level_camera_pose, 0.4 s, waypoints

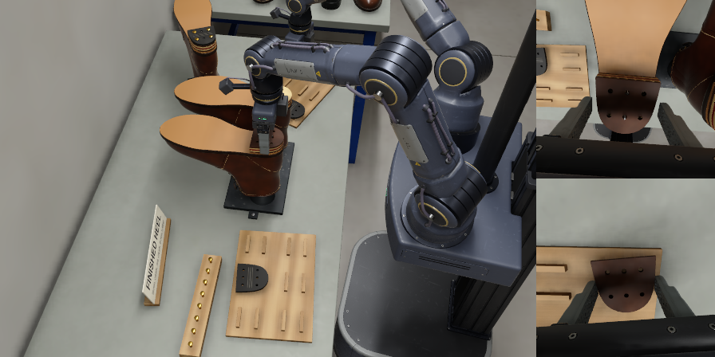R 84 1163 1440, 0 100 0, 47 0 88, 70. L -11 948 909, 0 100 0, 15 0 99, 82. Base. Camera 1189, -1 77 63, 100 1 0
R521791610500600500547500588070 L497737477500600500515500599082 B500500500

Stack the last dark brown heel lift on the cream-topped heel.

R521789610500600501547500588060 L497736477501600500515500599082
